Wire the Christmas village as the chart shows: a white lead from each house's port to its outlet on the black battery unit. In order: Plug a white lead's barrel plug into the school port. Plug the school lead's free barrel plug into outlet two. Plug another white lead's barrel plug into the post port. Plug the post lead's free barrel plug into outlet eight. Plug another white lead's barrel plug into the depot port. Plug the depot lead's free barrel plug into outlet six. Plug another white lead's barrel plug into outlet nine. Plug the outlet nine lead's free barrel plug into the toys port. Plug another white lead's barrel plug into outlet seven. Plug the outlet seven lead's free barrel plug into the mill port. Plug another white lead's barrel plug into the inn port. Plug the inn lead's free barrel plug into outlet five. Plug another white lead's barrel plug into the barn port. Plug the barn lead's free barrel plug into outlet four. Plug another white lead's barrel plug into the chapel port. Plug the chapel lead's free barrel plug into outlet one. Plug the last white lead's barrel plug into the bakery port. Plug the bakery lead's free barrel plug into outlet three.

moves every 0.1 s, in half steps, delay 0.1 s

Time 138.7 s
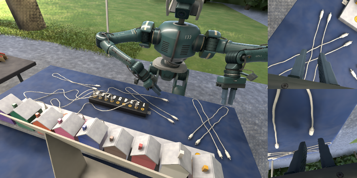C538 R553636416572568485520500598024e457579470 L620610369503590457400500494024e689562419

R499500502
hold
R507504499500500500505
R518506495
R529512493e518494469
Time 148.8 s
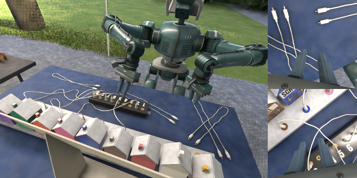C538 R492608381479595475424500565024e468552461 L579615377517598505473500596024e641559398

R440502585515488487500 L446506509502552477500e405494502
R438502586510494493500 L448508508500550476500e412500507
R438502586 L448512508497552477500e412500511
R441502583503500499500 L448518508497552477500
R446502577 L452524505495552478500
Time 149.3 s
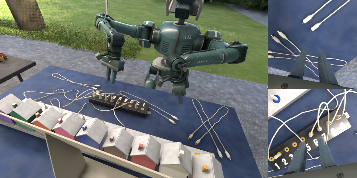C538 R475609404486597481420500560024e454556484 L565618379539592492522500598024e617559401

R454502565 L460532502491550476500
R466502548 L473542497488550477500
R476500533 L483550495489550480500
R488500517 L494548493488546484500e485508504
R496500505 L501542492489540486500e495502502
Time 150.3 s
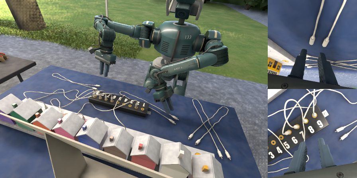C538 R466609415486597482420500560024e450560497 L559636377544578455572500569024e605564403

hold
L505506493
L513516486
L518524479
L516530479
L514532484500498500500
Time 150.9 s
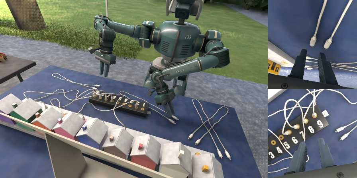C538 R467609415486597482420500560024e450560497 L562640373544578455572500569024e607567402

L509530489
L503524493
L502520496
L500518500
L500514500
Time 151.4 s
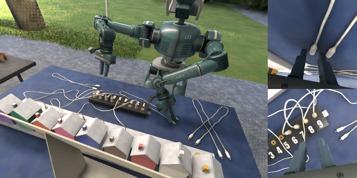C538 R467609415486597482420500560024e450560497 L563647371544578455572500570024e607571402

L500510500
L500508500
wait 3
L499502502
L499504502
L499508502
L500500500
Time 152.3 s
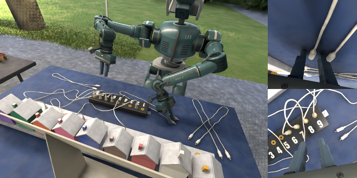C538 R467609415486597482420500560024e450560497 L563649371544578455572500570024e607573402

hold
hold
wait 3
L500500500498500499476
L502500501
L502500501499500502500
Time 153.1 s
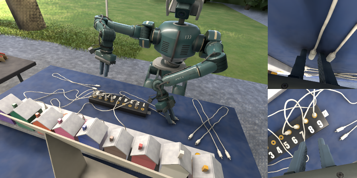C538 R467609415486597482420500560024e450560497 L564649371544577455572500570015e607573402

L501498498
L501486498
L500474500502498501500
L500464500508490508500
L500460500515482515500
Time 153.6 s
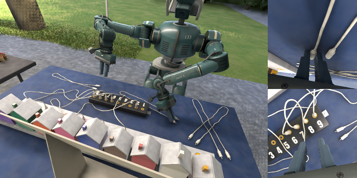C538 R467609415486597482420500560024e450560497 L564645372543579456571500571011e609570401

L500452500520474524500
L498444499522468529500
L494442493522464534500
L488444488521464536500
L478452480517466536500e519488496
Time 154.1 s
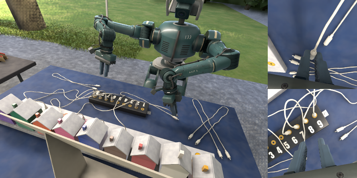C538 R467609415486597482420500560024e450560497 L563631371529594483548501588011e620566399

L469462471515466535500
L463474464512466538500
L461486461509466539500
L459492460507466538500
L457498459504466539500
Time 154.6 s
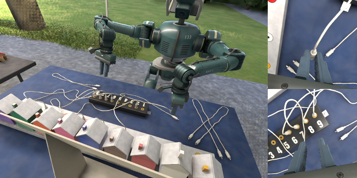C538 R467609415486597482420500560024e450560497 L553623362497600500517501599011e621568398

L458500457502466540500
L458500457499466541500
L458500457495466541500
L458500457493466541500e522520495
L458500457491466540500e523518497
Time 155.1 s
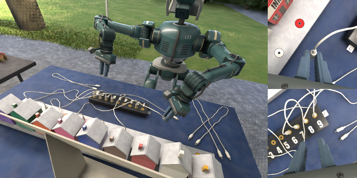C538 R467609415486597482420500560024e450560497 L542623350461592493485501599011e626574397

L457504459489466539500
L459512460486464537500
L460518462484466537500
L468526473484470532500
L479534482483474528500
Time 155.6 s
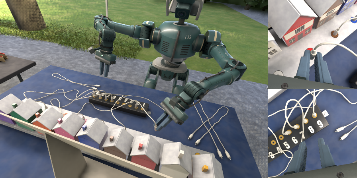C538 R467609415486597482420500560024e450560497 L531625339438572467453500588011e629582397

L490536493488486517500
L496534498495496507500
L498520499499498502500
hold
hold
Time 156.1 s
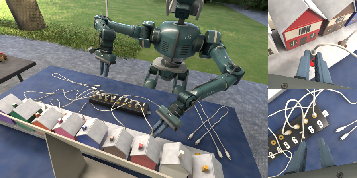C538 R467609415486597482420500560024e450560497 L529633338435562456445500583011e630586397

hold
L491504505
L486506507
L489512504
L497518501
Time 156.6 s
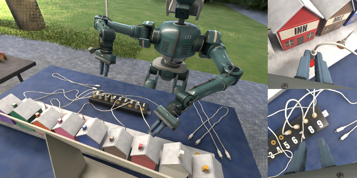C538 R466609415486597482420500560024e450560497 L527634339435562457445500583011e628587397

L500520500
L500520500
L500518500
L502516501e498498499
L502516501501500498500e496498500
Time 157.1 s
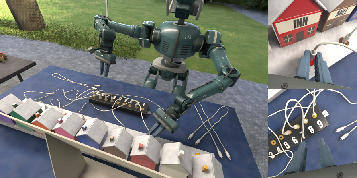C538 R467609415486597482420500560024e450560497 L527639339435562457445500583011e627589398

L502520501
L502522501502500496500
L502526501504500495500
L503530503
L503532503
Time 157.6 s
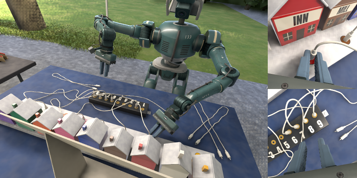C538 R467608416486597482420500560024e450560497 L527641339435563457445501583011e627589398

L503532503
L503528503
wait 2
L501520503
L502512501502500496500
L500506500501500498500
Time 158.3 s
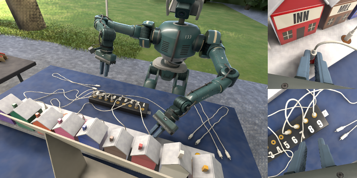C538 R467609415486597482420500560024e450560497 L527641339435562457445500583011e627590398

L500500500500500500500
L500498500
hold
hold
hold
hold
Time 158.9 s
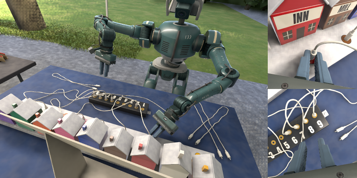C538 R466609415486597482420500560024e450560497 L527641339435562457445500583011e627590398

L500496500
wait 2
R498500525510500493500 L500496500500500500513
R495500550520500485500 L502494501
R492500573528500477500 L517480512
R492500588534500473500 L532468521
R492498593533500475500 L538448523504506495500
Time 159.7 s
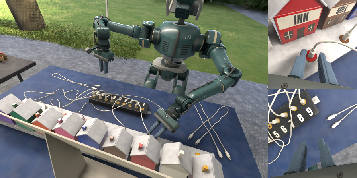C538 R465609430501600501420500560024e449563503 L530637341435562456445501583024e632587397

R492500593527500479500 L537436525508514488500
R491500584516500489500 L530438522512524479500
R492500573 L523448521516534470500
R495500555 L519458530515540465500
R496502538 L522468540514542464500
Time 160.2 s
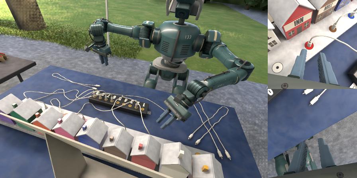C538 R463609450510599513420500560024e449570517 L538622347442579479467501594024e635576396

R498500519 L526480544510540463500e471464502
Re500498504 L527488547507540464500e470464504
L528492550505538463500
R500500500 L528496550502538461500
R500504500501500498500 L528500550498538460500
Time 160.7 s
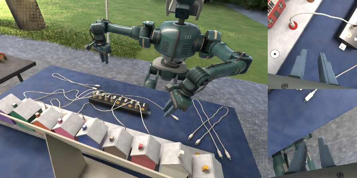C538 R462609453510599514420499560024e449571519 L546618360469595500504501600024e628568397

L528500550496538461500
R500500500 L528502550493538462500
L528502550492538464500
L526502549489538465500e483470508
L528502550485538465500
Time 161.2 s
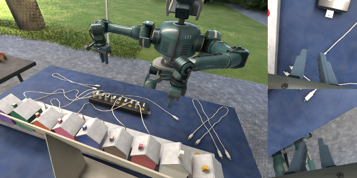C538 R462609453510598514420500560024e449571519 L553619374504600497540501592024e623561399

L528504550482538466500
R500500500 L529510548481538468500
L529518543479538469500
L529526537475538472500
L525538527475538473500
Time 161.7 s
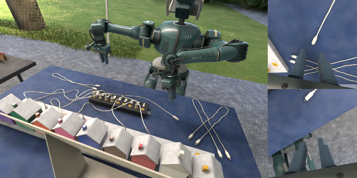C538 R462609453510598514420500560024e449571519 L561622386527592472570501571024e620556400

L520546513474538475500e477496507
L514548502475534478500
L511542496479530484500
L508538492486518492500
L506532492493508497500
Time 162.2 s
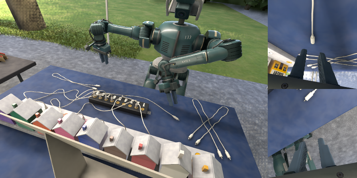C538 R462609453510599514420500560024e449571519 L565634387530578445588500548024e615557401

L501518494
hold
hold
hold
L506506492500500500505
L511514481
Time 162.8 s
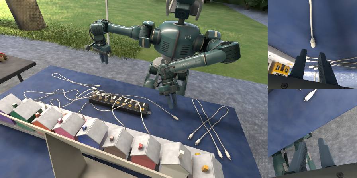C538 R462609453510599514420500560024e449571519 L566637385529577444588501547026e615559401

L515522472500502500500
L516526468
L514528473
L509530480
L505526489
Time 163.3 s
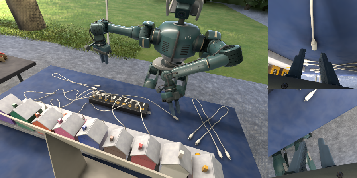C538 R462609453510599514420500560024e449571519 L569644378529578444588501547029e618563399

L502522496
L500518500500502500500
L500516500
L500510500
L500506500
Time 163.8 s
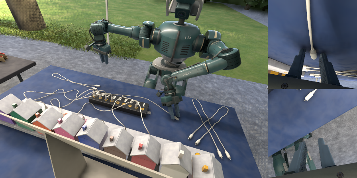C538 R462609453510599514420500560024e449571519 L570649378529578444589500546029e617566399

L500504500
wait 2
L500500500500500500471
L503498499
hold
L500496500e495492502
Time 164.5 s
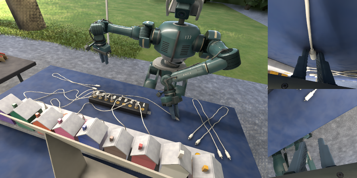C538 R462609453510598514420500560024e449571519 L570648378529577444589500546012e617566399

L500486500
L500472500500498500500
L499454502509490504500
L499440502517480510500
L500422500523470517500
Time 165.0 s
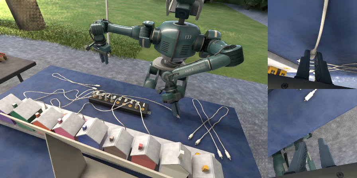C538 R462609453510598514420500560024e449571519 L570639378530582451585500552011e621560399

L500410500526464520500
L493404501527462523500e535466505
L482406505526462525500e525468507
L458420510525462528500e500484504
L434440515522462529500e476494505
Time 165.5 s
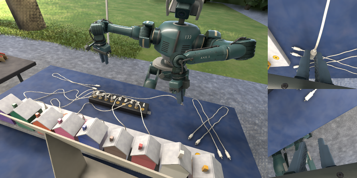C538 R462609453510599514420500560024e449571519 L565614379521596482561501579011e628553400

L415468519519462530500e461504504
L403486521517462531500
L401498522515462535500
L401502522512462536500
L403502521510462537500
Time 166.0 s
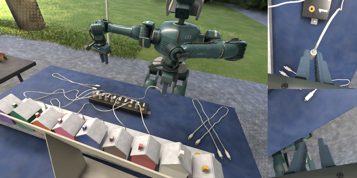C538 R462609453510599514420500560024e449571519 L540610384494600501529500596011e617557401

L401500522507462538500e475514502
L401500522503462537500e478508505
L401500522501460538500e478508505
L403502522498462539500e478508505
L403502521496462540500e473506508
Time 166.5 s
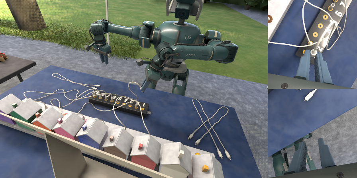C538 R462609453510599514420500560024e449571519 L514610390461592497493500600011e610560402

L401504522492462538500e466504513
L403512521490462537500e454500519
L416536517486462536500
L433558514485462535500
L460570511484468530500
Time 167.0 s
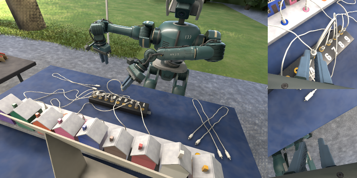C538 R462609453510599514420500560024e449571519 L490617395439573470457501590011e598562408

L484570506487474525500
L496558505491484516500
L499540502
L500522500
L500508500
